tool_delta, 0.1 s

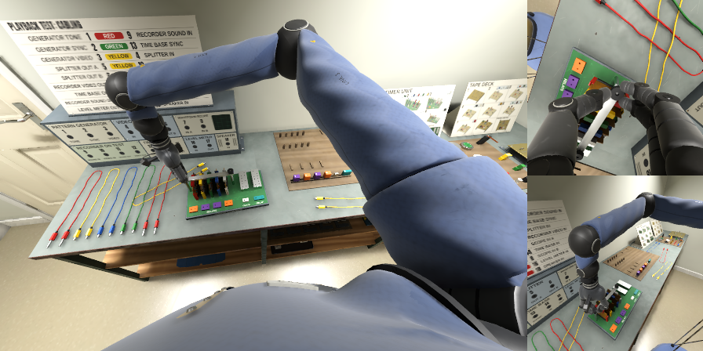R -336 574 442, 1 100 0, -60 0 80, 13, tips 0 -18 176, 15 17 178, -15 18 178. Base. Head -7 52. Camera 712, 0 79 62, 100 0 0

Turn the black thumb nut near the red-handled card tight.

R500500500500500493487t500505498i500496498m500495498 B500500500
